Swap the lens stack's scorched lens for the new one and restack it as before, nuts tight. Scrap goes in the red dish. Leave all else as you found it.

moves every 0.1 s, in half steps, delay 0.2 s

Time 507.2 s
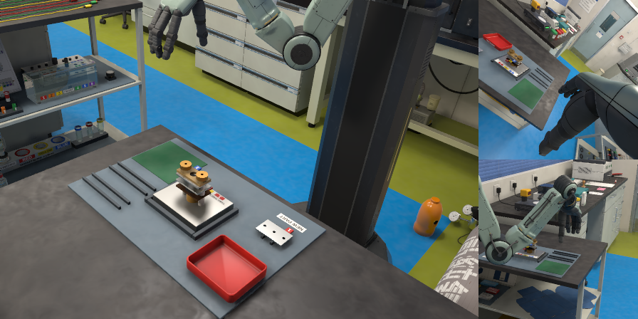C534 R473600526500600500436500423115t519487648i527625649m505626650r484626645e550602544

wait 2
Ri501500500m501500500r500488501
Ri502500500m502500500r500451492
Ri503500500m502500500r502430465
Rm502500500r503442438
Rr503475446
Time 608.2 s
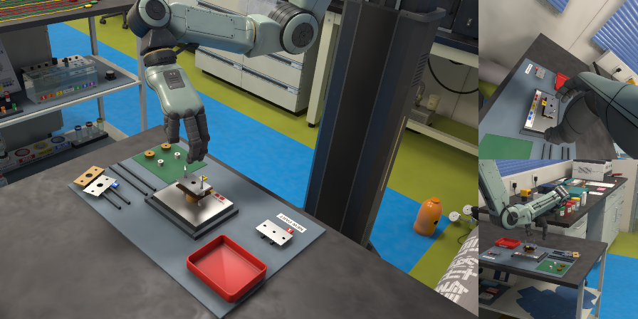C534 R482625450500600500558500418076t519509649i531603650m508604650r487548579e537580512

R516532475500482500500
R504540493
R498546501
R499546502
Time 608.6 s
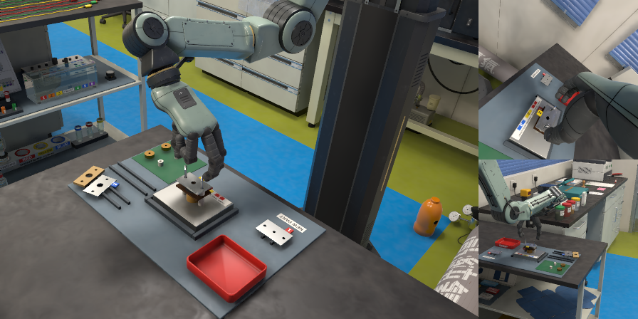C534 R487629441500600501573501432076t519509649i531603650m508604650r487548579e534576504

R500538500
R500526500498500501500
R500514500
hold
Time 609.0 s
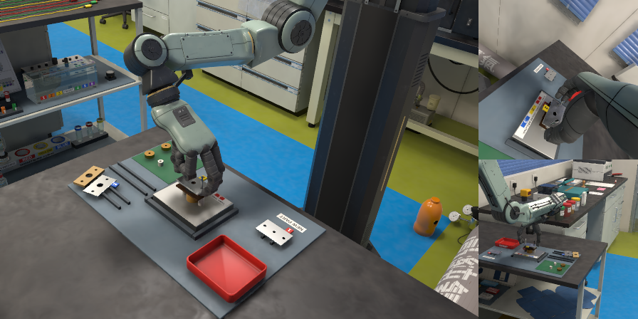C534 R487640441500600501573500432076t519509649i531603650m508604650r487548579e534576504

hold
hold
R500502500t500505500i500497500m500496500
R500504500t500507500i500495500m500495500
Ri500495500m500495500
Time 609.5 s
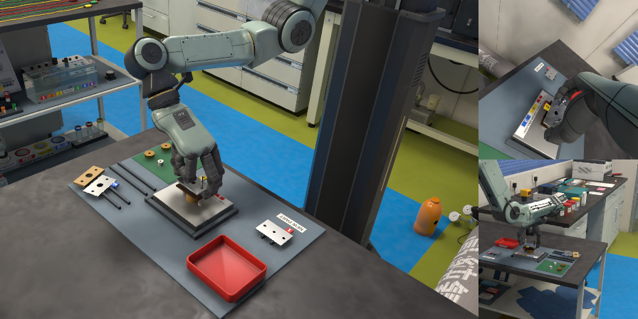C534 R487641441500600500573500432076t519509649i531603650m508604650r487548579e534576504

Rt500505500i500495500m500495500
Rt500499500i500499500m500499500
Rt501504500i500498500m500498500
Rt501510499i500496500m500497499r500500497
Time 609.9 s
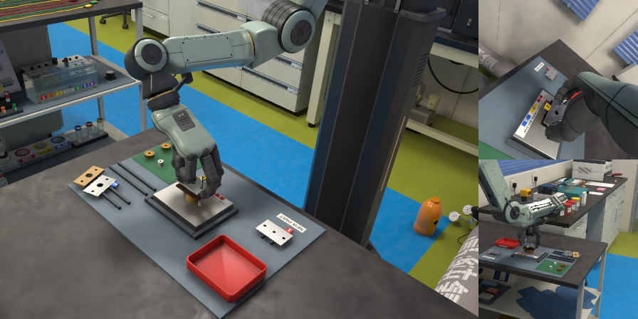C534 R487641441500600500573500432065t519514649i531598650m508598650r487548579e534576504

Rt501514499i500495500m500495499r500500496
Ri500494500
Rt500513499i499492499m500493499r500500497
Rr500500497
R499498498r500500497
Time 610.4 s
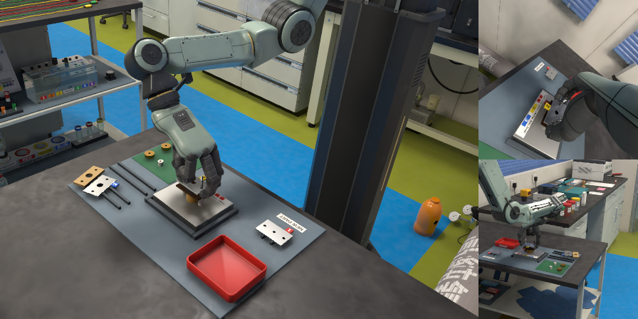C534 R487641441500600500573500432064t520515649i531598650m508598650r487548576e534576504

R499486498i500493500r500501497
R500472500
R500458500t501514499r500501497
R500450500
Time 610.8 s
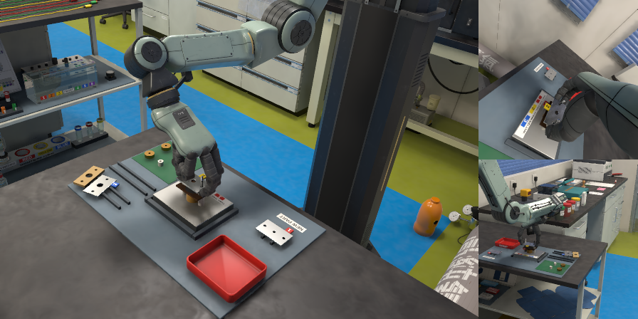C534 R487640441500600500573500432063t519515649i531597650m509597650r487549572e534576504

R500446500r500501497
R496448501500502500500
R477462500500518500500
R454478500501538498500r500501499
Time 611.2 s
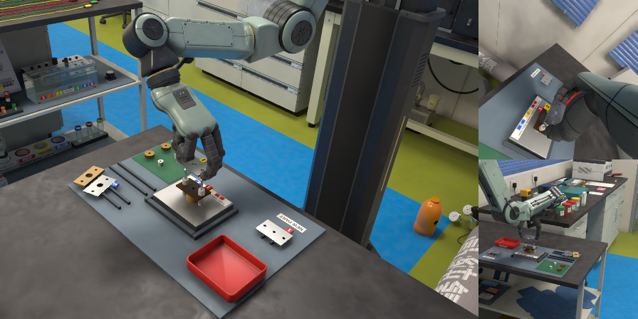C534 R487628441500600500573500432063t519515649i531597650m509598650r487550568e534577504

R437494499501552498500
R429508499500560500500
R427518500499562502500
R428526502499562502500
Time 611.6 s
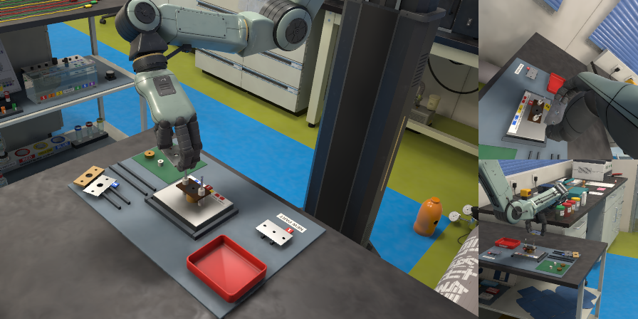C534 R476625441501600500548500412063t519515649i531597650m509598650r487551567e532576506

R430532501501562502500
R430540501501560502500
R434550500499556502500
R437558499499552502500
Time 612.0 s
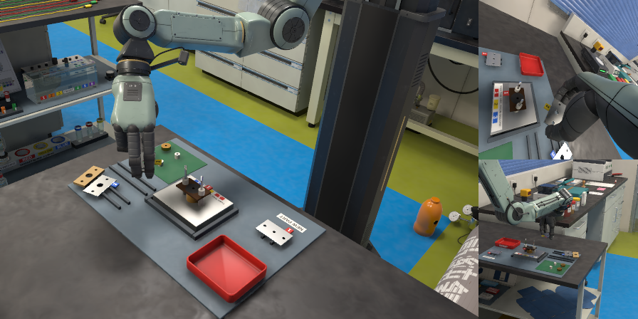C534 R460631441501600500503500400063t519515649i531597650m509598650r487551567e531576509

R450566499501544502500
R463568500501532504500
R479560500501520504500
R492550500
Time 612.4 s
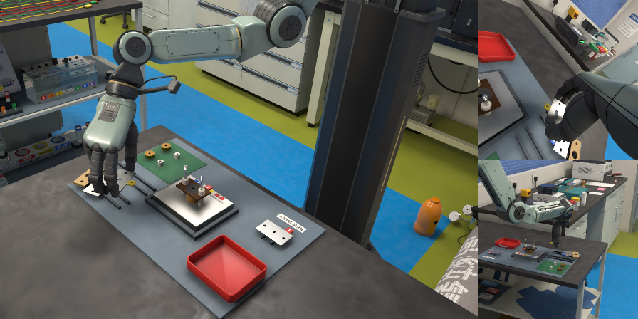C534 R448644441502600500467501406063t519515649i531597650m509598650r487551567e529575508

R498538501499502502500
R500524500
R500510500
hold
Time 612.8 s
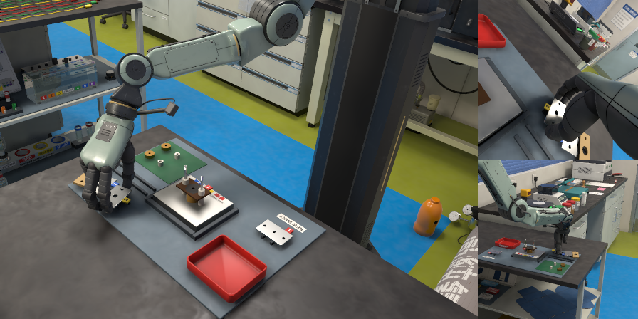C534 R446654441501600500461500408063t519515649i531597650m509598650r487551567e527574507

hold
R500500500t501510499i499495499m499495499
R500502500t500503500i500498500m500498500
R500500500t500499500i500501500m500501500
hold
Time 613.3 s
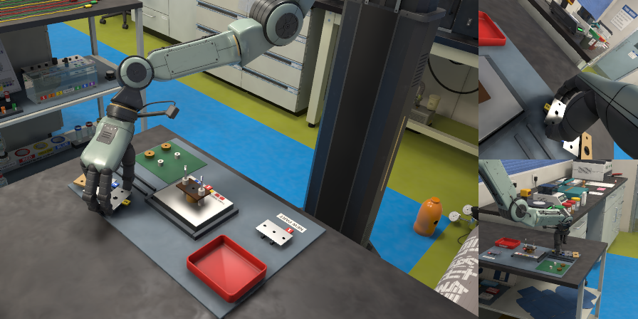C534 R446655441500600500461500408063t519515649i531597650m509598650r487551567e527574507

Ri500501500m500501500
R500498500t500499500i500501500m500501500
R500486500t500497500i500503500m500503500
R500474500t500494500i500505500m500505500r500499504
R502472499t500496500i500503500m500503500r500498506
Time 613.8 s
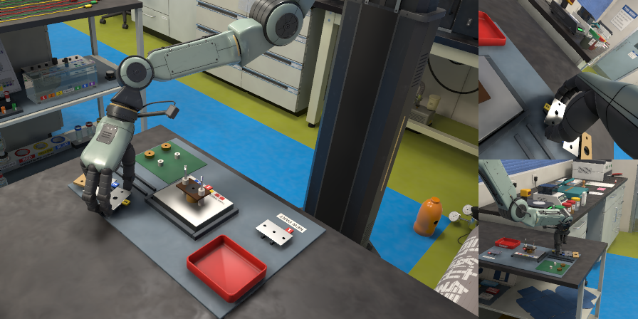C534 R445654441500600500461500408068t519513649i531599650m509600650r487551567e527574507

R502478499r500499506
R500488500r500499507
R500496500t500501500r500499506
Rr500499505
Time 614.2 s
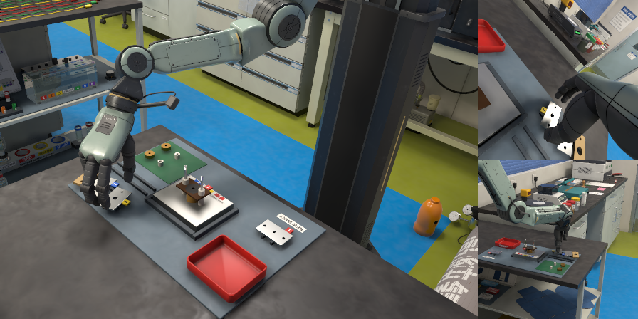C534 R446649441500600499461500408076t519508649i531603650m509603650r487550573e528575508

hold
R500498500t500502500i500499500m500498500
R502486499t500505500i500495500m500495500
R506468500t500508500i500492500m500492500
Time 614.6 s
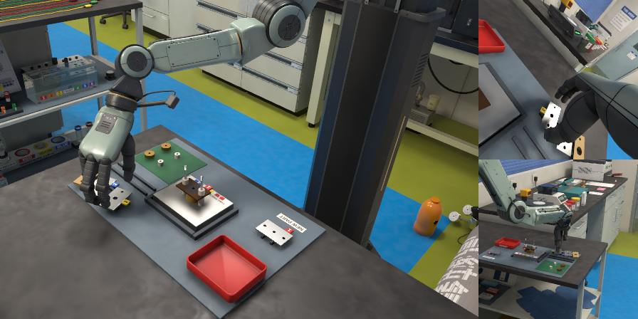C534 R446649441500600500461500408075t519509649i531603650m509603650r487548579e528575508

R522446504500496500500t500510500i500490500m500490500
R541428505500492500500t500511500i500490500m500489500
R567430508502486499500t500510500i500489500m500489500
R586438511502482499500t500509500i500489500m500489500
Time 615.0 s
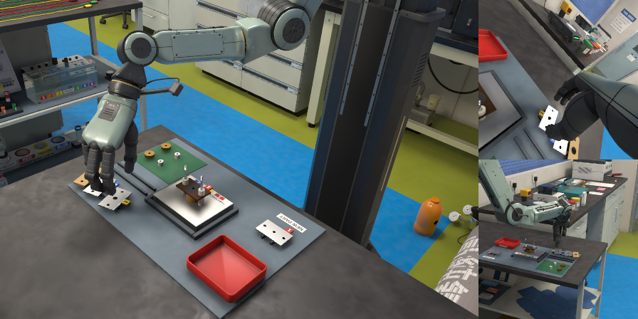C534 R448642441500600499462500407059t519517649i531595650m509595650r487548579e531577509

R601452513499480498500t500509500i500489500m500489500
R608466515499478498500t500510500i500494500m500494500
R597488514501480498500t500503500i500495500m500496500
R577508510501484498500t500504500
